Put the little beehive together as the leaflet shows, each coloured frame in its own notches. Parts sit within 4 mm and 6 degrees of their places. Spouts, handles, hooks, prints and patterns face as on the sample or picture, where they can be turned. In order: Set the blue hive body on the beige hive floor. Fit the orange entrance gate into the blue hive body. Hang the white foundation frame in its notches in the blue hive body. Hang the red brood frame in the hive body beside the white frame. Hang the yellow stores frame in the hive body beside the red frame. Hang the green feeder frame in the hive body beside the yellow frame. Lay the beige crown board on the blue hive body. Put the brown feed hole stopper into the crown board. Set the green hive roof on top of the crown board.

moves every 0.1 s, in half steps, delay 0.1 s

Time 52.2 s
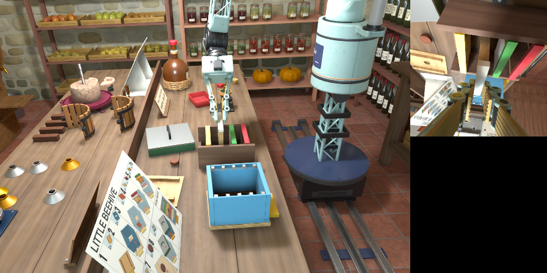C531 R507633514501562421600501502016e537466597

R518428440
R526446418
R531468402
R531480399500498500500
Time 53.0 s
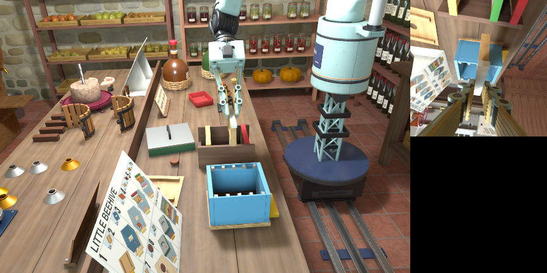C531 R518617479504563422600499505016e556459576

R532504397497500500500
R532504397499500502500
R530508403499500502500
R529512410
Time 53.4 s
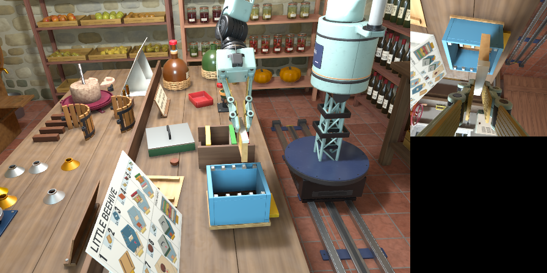C531 R524618460505563422600499506016e562463566

R522512425
R519514441
R510518462
R506518477
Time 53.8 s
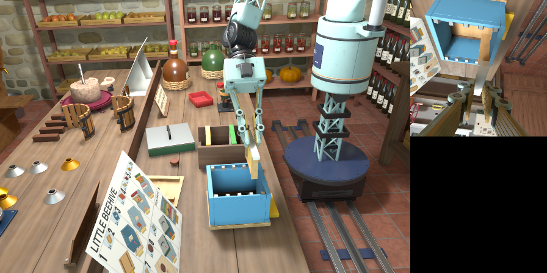C531 R529621442505563422600500506016e568470556

R502510491
hold
hold
hold
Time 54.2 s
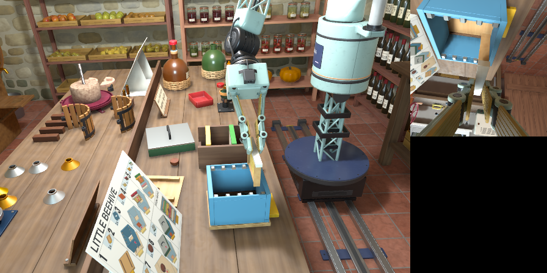C531 R530623440504562422600500506016e568471555

hold
hold
R500512500
R498524499
R498538499
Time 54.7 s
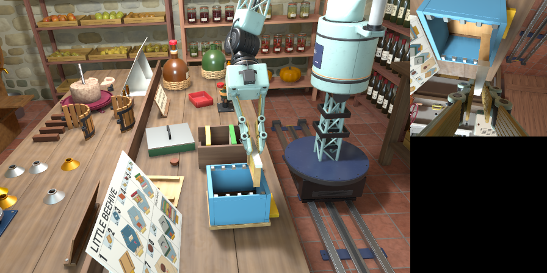C531 R530625440505562422600500506016e567473554

R498546499
R500558500
R500566500
R500560500
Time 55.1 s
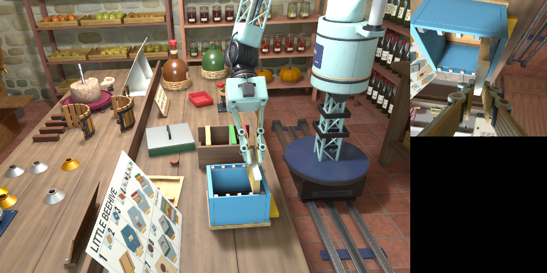C531 R529635440505562422600500506016e565480552

R500548500
R502532501
R500520500
R499516502
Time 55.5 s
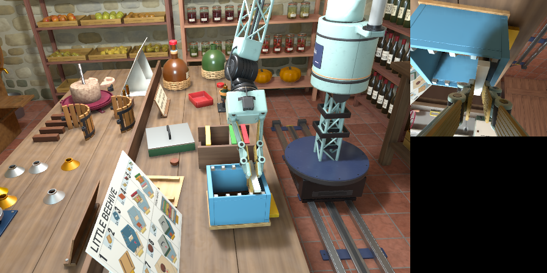C531 R529644440505562421600500506016e563488549

R500516500
R500514500
R500512500
hold
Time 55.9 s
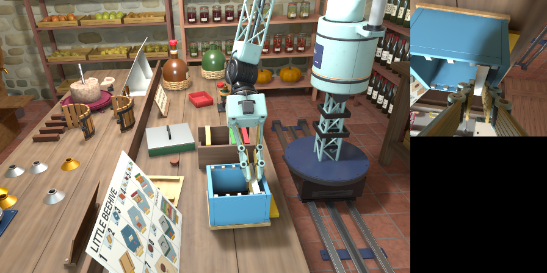C531 R529647440505562422600500506016e562491549

hold
hold
R500500500500500500510
R500500500500500500505
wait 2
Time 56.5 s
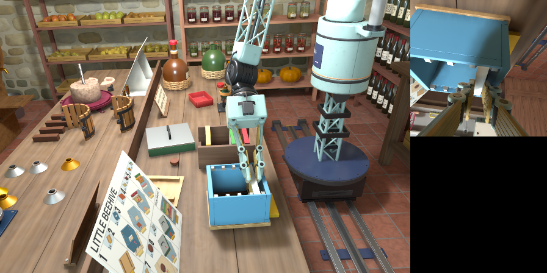C531 R529648440505562422600500506019e562492548

hold
hold
hold
hold
R500492500
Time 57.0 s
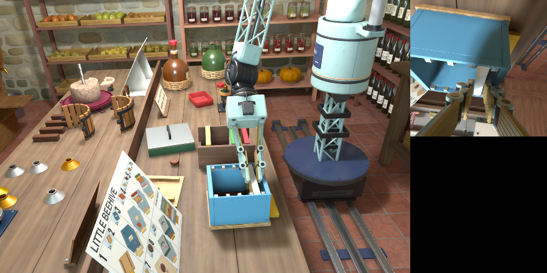C531 R529648440504562422600500506022e562492548

R500478500
R500464513
R499456536
R500458564501500498514
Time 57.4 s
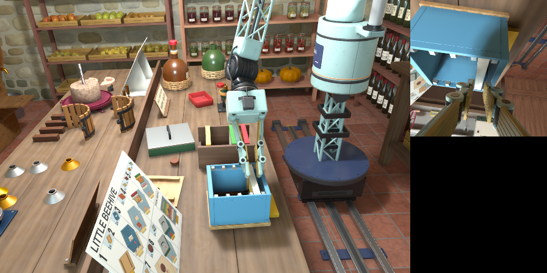C531 R529642443504562422600500505022e563485551

R499470587
R501486601
R502496605
R502498605
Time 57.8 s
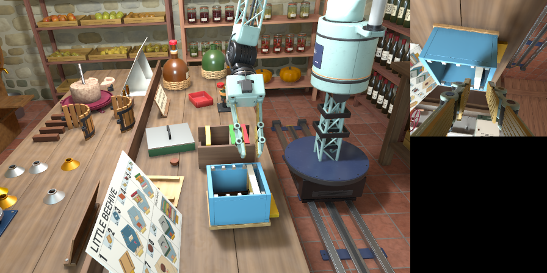C531 R530637463503562422600500504036e558475561

R501502607501500498500
R500504605
R500504605
R500508605501500498500
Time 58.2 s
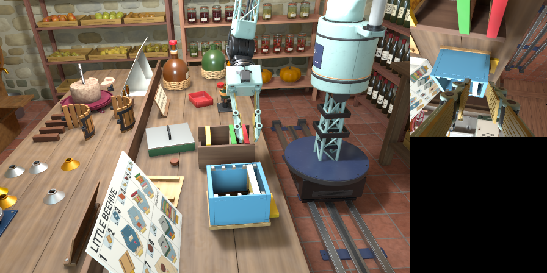C531 R530637485502562422600501503036e552471571

R502510605
R502512602
R500512595
R502514584500498497500
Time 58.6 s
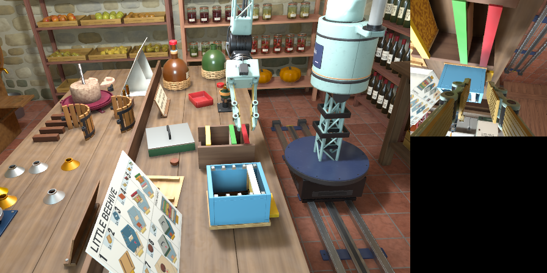C531 R530639504501562421600501502036e546470580

R501516568
R501520550
R502520530
R501516514
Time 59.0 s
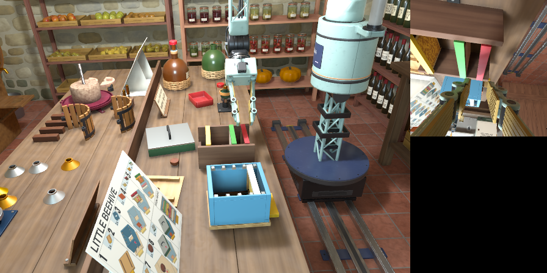C531 R530642517502561421600500503036e538472589

R501508506
hold
hold
hold
R501512496
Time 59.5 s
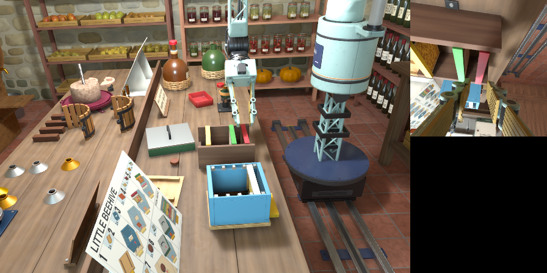C531 R530643518503562421600500503036e537474589

R502526491
R500534490
R500532490
R499526492
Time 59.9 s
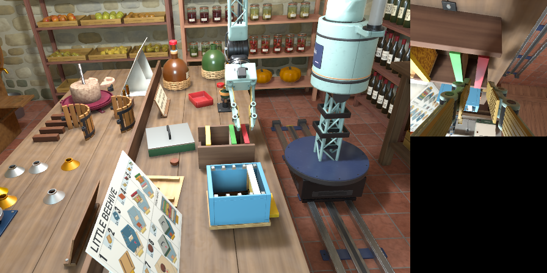C531 R531648516503562421600500503036e536478588

R499522492
R501512496
hold
hold
